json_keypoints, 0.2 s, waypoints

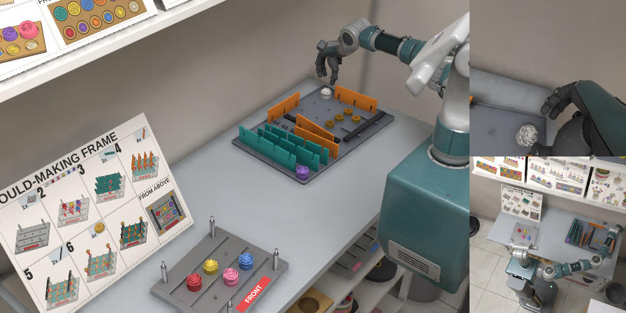R 665 -561 76, 0 -1 -100, 91 -41 0, 42, tips 15 18 124, 24 75 125, 6 75 125, -10 41 66, -21 39 59. Base. Camera -220 868 1034, 53 -59 -61, -75 -66 -1
{"arm": {"points": [665.4, -559.2, 195.6, 636.6, -547.9, 75.6, 693.0, -573.3, 75.6], "thumb": [14.9, 18.3, 124.2], "index": [24.0, 75.0, 125.4], "middle": [6.3, 75.2, 125.0], "ring": [-9.8, 40.6, 65.9], "little": [-21.0, 38.5, 59.2]}, "base": [0.0, 0.0, 0.000]}

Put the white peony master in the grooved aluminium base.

{"arm": {"points": [664.0, -559.3, 163.6, 635.1, -547.9, 43.6, 691.7, -573.4, 43.6], "thumb": [14.9, 18.0, 124.2], "index": [23.9, 74.4, 125.4], "middle": [6.3, 75.3, 124.9], "ring": [-9.8, 40.6, 66.1], "little": [-20.7, 38.5, 59.1]}, "base": [-0.4, -0.5, 0.000]}
